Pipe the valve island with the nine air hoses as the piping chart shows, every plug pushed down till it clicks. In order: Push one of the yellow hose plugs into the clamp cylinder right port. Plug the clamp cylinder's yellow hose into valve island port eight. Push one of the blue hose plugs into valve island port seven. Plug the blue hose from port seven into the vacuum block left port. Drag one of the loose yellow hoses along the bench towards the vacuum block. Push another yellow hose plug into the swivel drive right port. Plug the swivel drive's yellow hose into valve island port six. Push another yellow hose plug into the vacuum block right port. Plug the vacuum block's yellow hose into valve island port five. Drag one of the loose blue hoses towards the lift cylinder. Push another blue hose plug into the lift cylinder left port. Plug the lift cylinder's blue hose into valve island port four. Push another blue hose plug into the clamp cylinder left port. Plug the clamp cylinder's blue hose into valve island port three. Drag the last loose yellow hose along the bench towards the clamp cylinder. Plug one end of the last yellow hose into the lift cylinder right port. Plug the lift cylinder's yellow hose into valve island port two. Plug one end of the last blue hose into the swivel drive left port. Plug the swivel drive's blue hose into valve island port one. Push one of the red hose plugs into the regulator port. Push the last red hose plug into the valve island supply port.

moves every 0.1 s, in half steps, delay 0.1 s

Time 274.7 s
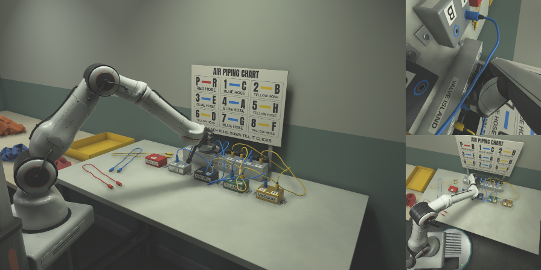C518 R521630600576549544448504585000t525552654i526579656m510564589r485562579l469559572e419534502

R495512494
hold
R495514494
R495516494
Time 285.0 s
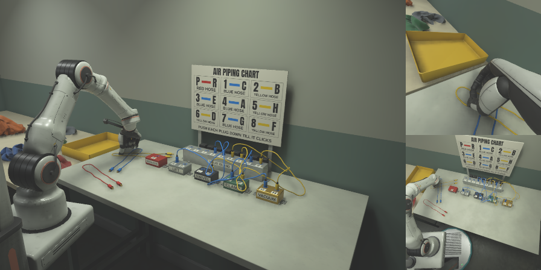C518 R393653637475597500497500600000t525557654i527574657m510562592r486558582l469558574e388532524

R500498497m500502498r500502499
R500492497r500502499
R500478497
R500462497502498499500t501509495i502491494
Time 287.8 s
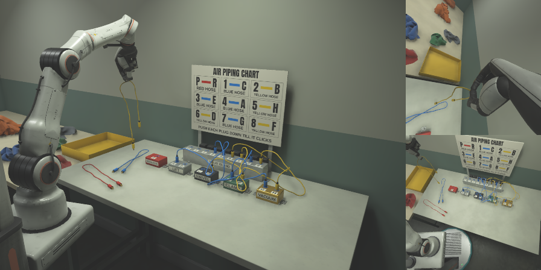C518 R409552633517598511449499586000t525557655i526574657m510564589r486561579l469559572e384522508

R500488497499498498500t500505498i501494497
hold
hold
hold
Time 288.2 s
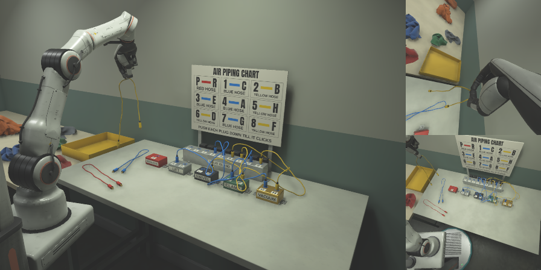C518 R409550633518598511448500585000t525556655i526574658m510564589r486561579l469559572e385522509

hold
hold
hold
hold
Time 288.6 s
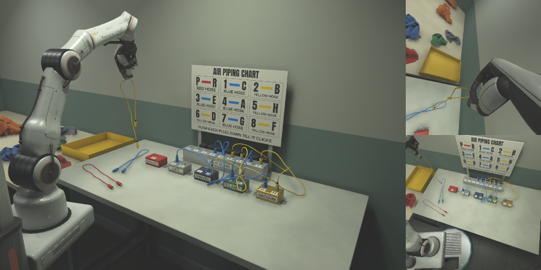C518 R409550633518598511448500585000t525556655i526574658m510564589r486561579l469559572e385522509

hold
hold
hold
hold
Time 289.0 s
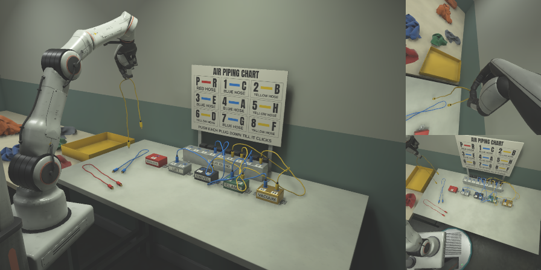C518 R409550633518598511448500585000t525556655i526574658m510564589r486561579l469559572e385522509

hold
hold
hold
hold
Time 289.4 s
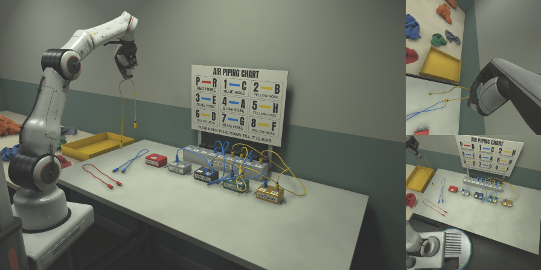C518 R409550633518598511448500585000t525556655i526574658m510564589r486561579l469559572e385522509

hold
hold
hold
hold
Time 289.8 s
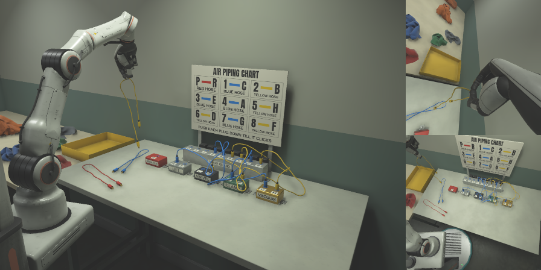C518 R409550633518598511448500585000t525556655i526574658m510564589r486561579l469559572e385522509

hold
hold
hold
hold
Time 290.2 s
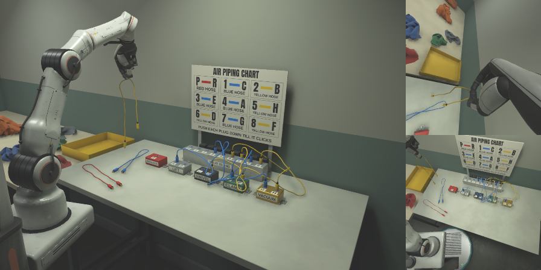C518 R409550633518598511448500585000t525556655i526574658m510564589r486561579l469559572e385522509

hold
hold
hold
hold
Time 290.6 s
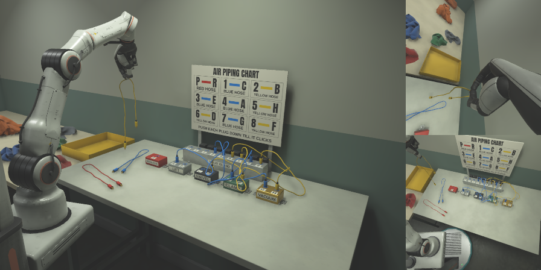C518 R409550633518598511448500585000t525556655i526574658m510564589r486561579l469559572e385522509

hold
hold
hold
hold
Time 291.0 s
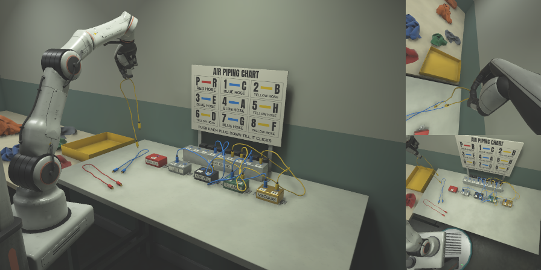C518 R409550633518598511448500585000t525556655i526574658m510564589r486561579l469559572e385522509

hold
hold
hold
hold
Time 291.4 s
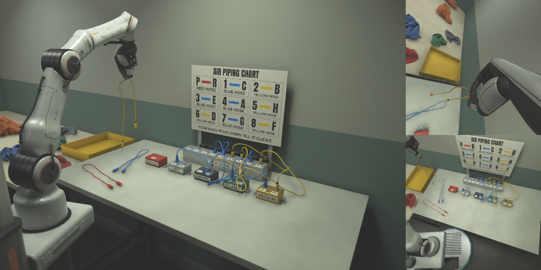C518 R409550633518598511448500585000t525556655i526574658m510564589r486561579l469559572e385522509

hold
hold
hold
hold
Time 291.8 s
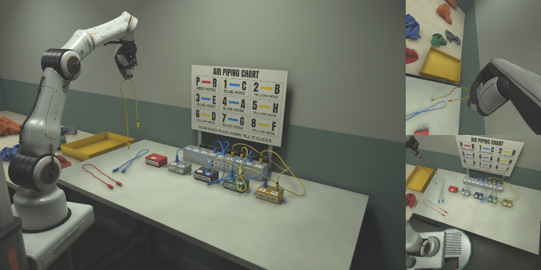C518 R409550633518598511448500585000t525556655i526574658m510564589r486561579l469559572e385522509

hold
hold
hold
hold
